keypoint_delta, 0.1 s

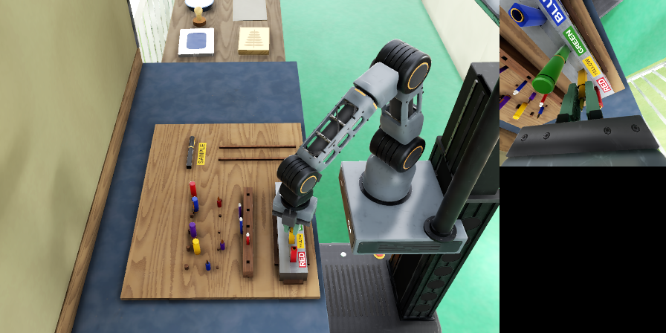R 98 966 698, 0 100 0, 92 0 -40, 12. Base. Camera 1088, -1 73 68, 100 1 0

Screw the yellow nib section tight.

R500500500489500511511500490 B500500500
